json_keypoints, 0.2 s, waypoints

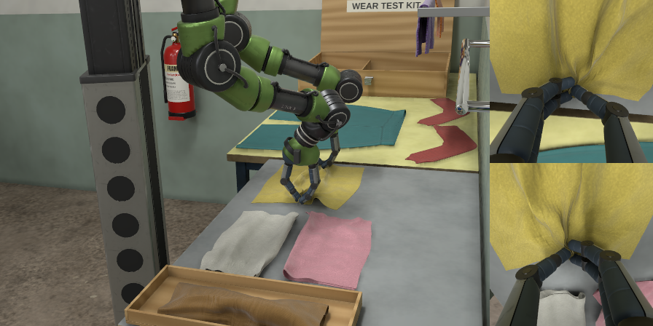R 302 -25 817, -1 0 -100, 94 -34 -1, 0, tips 0 -9 145, 12 4 146, -12 4 146. L 390 209 818, 1 1 -100, -94 34 0, 0, tips 0 8 143, 12 -4 146, -12 -4 146. Base. Camera 168 -1402 1405, 0 94 -34, 100 -2 -5
{"right": {"points": [303.1, -24.8, 937.3, 292.6, -21.5, 817.4, 311.4, -28.3, 817.2], "thumb": [0.0, -8.7, 144.7], "index": [11.5, 4.1, 146.4], "middle": [-11.5, 4.1, 146.1]}, "left": {"points": [389.0, 207.9, 937.5, 380.3, 211.9, 817.5, 399.2, 205.1, 817.5], "thumb": [0.0, 8.2, 143.1], "index": [11.5, -3.7, 145.9], "middle": [-11.5, -4.2, 145.6]}, "base": [0.0, 0.0, 0.000]}

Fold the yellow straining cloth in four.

{"right": {"points": [302.4, -24.7, 935.2, 292.5, -21.2, 815.2, 311.3, -28.1, 815.1], "thumb": [0.0, 13.1, 132.6], "index": [11.5, -12.7, 137.2], "middle": [-11.5, -13.2, 136.8]}, "left": {"points": [388.6, 209.1, 934.4, 378.9, 212.1, 814.4, 397.7, 205.3, 814.3], "thumb": [0.0, -10.0, 134.0], "index": [11.5, 12.4, 137.7], "middle": [-11.5, 11.5, 137.7]}, "base": [-0.1, 0.4, 0.001]}
